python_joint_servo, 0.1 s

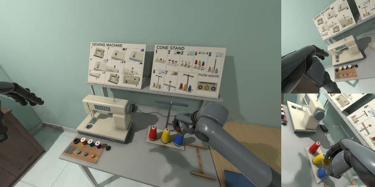R joints 5 53 -12 137 43 -80 25, 485 -224 259, -1 -1 -100, 94 35 -1, 19, tips 17 29 123, 25 66 125, 6 63 124, -13 42 57. L joints -9 83 58 127 -87 99 -145, 359 299 518, 6 -4 -100, -100 -7 -5, 96, tips 17 13 122, 29 -106 123, 6 -107 125, -18 -107 121. Torso joints 735. Base. Head -3 34. Camera 138 -5 729, 83 -4 -56, -5 -100 0
right.servo_j([0.081, 0.921, -0.203, 2.393, 0.750, -1.392, 0.437])
right.gripper.move(0.019)
right.move_thumb(0.017, 0.029, 0.123)
right.move_index(0.025, 0.066, 0.125)
right.move_middle(0.006, 0.063, 0.124)
right.move_ring(-0.013, 0.042, 0.057)
left.servo_j([-0.158, 1.453, 1.010, 2.221, -1.520, 1.730, -2.529])
left.gripper.move(0.096)
left.move_thumb(0.017, 0.013, 0.122)
left.move_index(0.029, -0.106, 0.123)
left.move_middle(0.006, -0.107, 0.125)
left.move_ring(-0.018, -0.107, 0.121)
torso.move(0.735)
base.move(0.000, 0.000, 0.000)
head.move(-0.054, 0.593)

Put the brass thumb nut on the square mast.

right.servo_j([0.296, 0.885, -0.263, 2.331, 0.745, -1.524, 0.554])
right.gripper.move(0.004)
right.move_thumb(0.019, 0.045, 0.118)
right.move_index(0.024, 0.054, 0.121)
right.move_middle(0.006, 0.057, 0.121)
right.move_ring(-0.013, 0.041, 0.057)
left.servo_j([-0.157, 1.453, 1.010, 2.220, -1.519, 1.731, -2.530])
